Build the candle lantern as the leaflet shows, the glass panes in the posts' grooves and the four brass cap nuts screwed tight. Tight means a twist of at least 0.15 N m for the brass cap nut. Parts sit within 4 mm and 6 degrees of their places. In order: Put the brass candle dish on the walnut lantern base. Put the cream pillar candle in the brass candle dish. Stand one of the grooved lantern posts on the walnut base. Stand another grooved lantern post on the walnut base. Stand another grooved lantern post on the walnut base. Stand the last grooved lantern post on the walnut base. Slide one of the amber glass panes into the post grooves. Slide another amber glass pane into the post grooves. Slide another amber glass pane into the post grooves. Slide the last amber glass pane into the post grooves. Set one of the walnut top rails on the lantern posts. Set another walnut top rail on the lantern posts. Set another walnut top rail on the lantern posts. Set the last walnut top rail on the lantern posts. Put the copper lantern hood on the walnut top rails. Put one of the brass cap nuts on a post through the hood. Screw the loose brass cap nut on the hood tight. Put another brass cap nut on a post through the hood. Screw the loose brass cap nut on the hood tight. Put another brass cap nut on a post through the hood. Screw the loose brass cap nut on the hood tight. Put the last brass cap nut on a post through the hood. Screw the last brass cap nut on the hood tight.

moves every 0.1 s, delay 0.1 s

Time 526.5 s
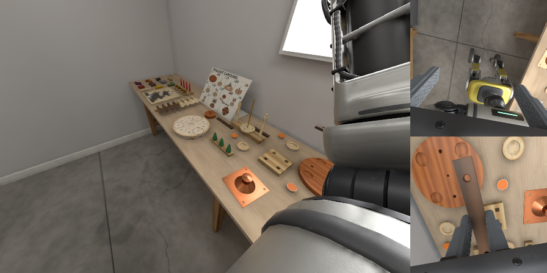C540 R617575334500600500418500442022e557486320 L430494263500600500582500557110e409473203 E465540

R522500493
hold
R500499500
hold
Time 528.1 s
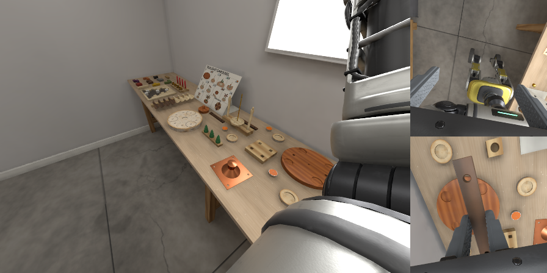C540 R625575332500600500418500442022e563487317 L430494263500600500582500557110e411473201 E465540

B443500500
B440500500
B437500499
B434500499
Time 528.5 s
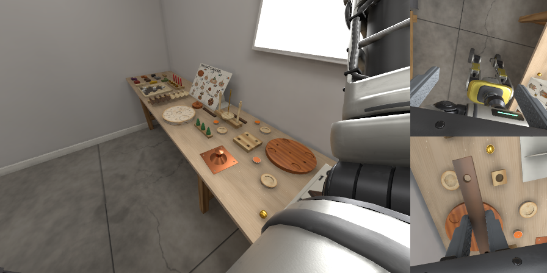C540 R625575332500600500418500442022e564487316 L430494263500600500582500557110e412473200 E465540

B432500500
B430500500
B428500500
B427500500
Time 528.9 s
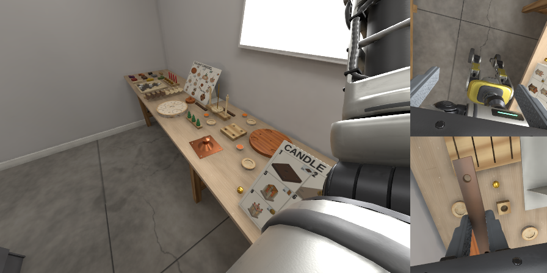C540 R625575332500600500418500442022e564487316 L430494263500600500582500557110e412473200 E465540

B426500500
B425500500
B425500500
B426500500
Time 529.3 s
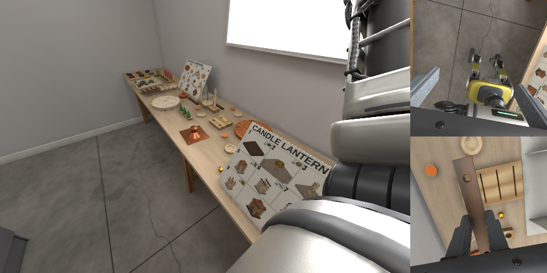C540 R625575332500600500418500442022e564487316 L430494263500600500582500557110e412473200 E465540

B427500500
B429500500
B430500499
B432500499
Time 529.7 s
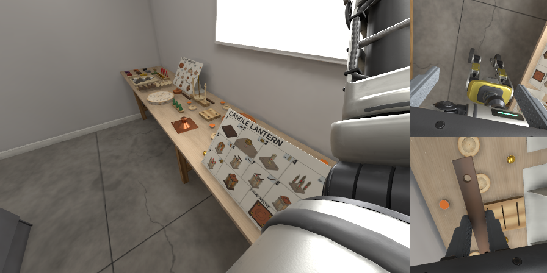C540 R625575332500600500418500442022e564487316 L430494263500600500582500557110e412473200 E465540

B435500500
B438500500
B441500500
B444500500
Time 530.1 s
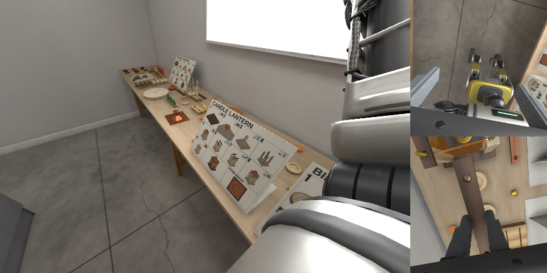C540 R625575332500600500418500442022e563487317 L430494263500600500582500557110e411473200 E465540

B448500500
B452500500
B457500500
B461500500
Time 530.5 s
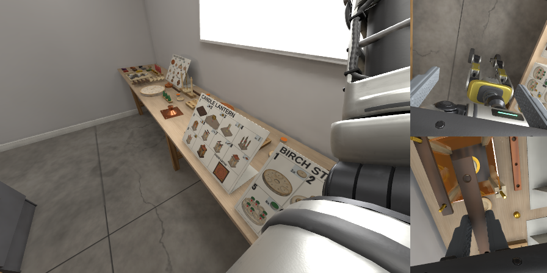C540 R625575332500600500418500442022e563487318 L430494263500600500582500557110e411473201 E465540

B466500500
B471500500
B477500500
B483500500
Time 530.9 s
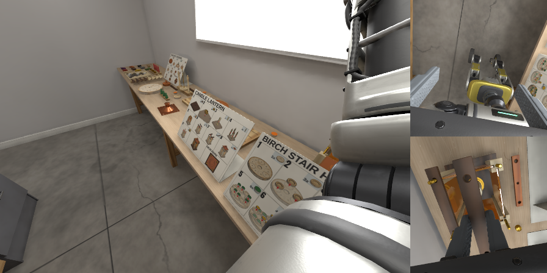C540 R625575332500600500418500442022e562487319 L430494263500600500582500557110e410473202 E465540

B488500500
B493500500
hold
hold
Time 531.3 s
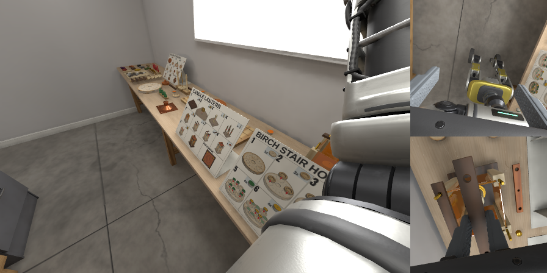C540 R625575332500600500418500442022e561487320 L430494263500600500582500557110e409473203 E465540

hold
hold
hold
hold
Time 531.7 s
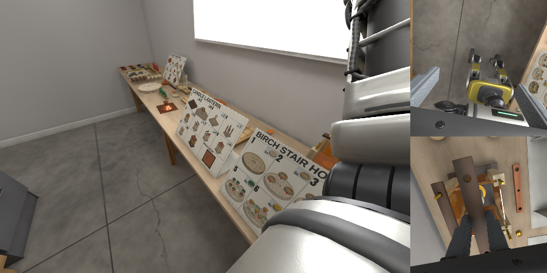C540 R625575332500600500418500442022e562487319 L430494263500600500582500557110e409473203 E465540

hold
R489504499
R478509497499500499500
R473512497
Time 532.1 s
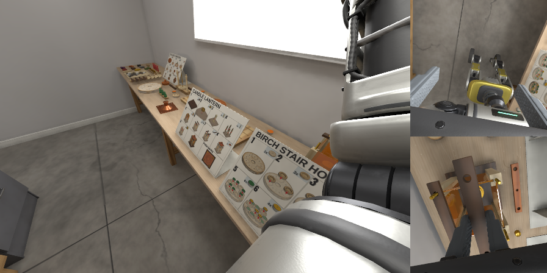C540 R620577331501600500418500442022e558487320 L430494263500600500582500557110e409473203 E465540

R474512497499501500500
R480512498499501500500
R488510499
R494506499
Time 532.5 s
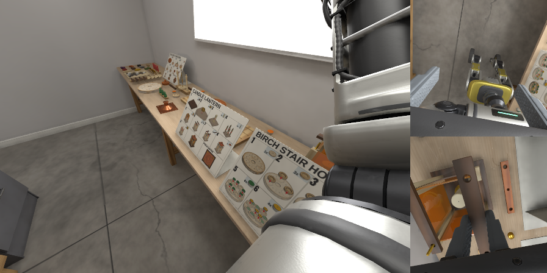C540 R612582330501600498418500443022e552486321 L430494263500600500582500557110e410473203 E465540

hold
R500500500
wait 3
R500500501
hold
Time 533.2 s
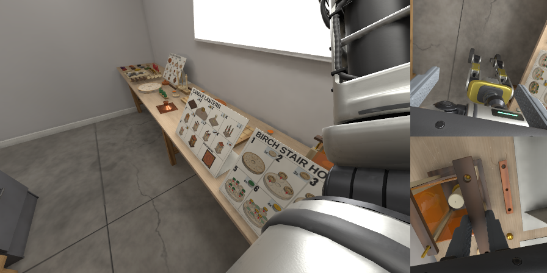C540 R611582330501600498418500443022e552486321 L430494263500600500582500557110e409473203 E465540

hold
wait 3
R500502499
R500504499
R500505500
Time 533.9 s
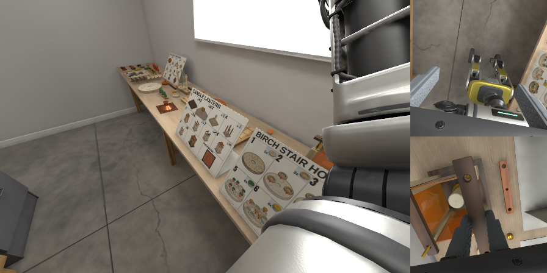C540 R611583330501600498418500443022e552487321 L430494263500600500582500557110e410473203 E465540

R500505500
R500505500
R500506500
R500506500
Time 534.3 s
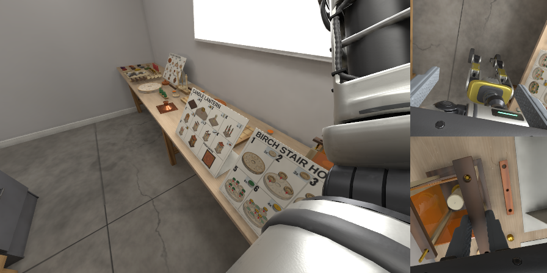C540 R611585330501600498418500443022e553488321 L430494263500600500582500557110e409473203 E465540

R500506500
R500505500
R500505500
R500505500
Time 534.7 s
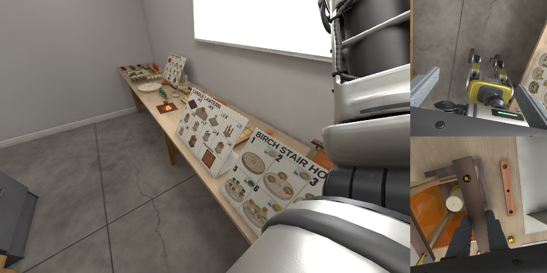C540 R611588330501600498418500443022e554489322 L430494263500600500582500557110e409473203 E465540

R500505500
R500506500
R500506500
R500505500
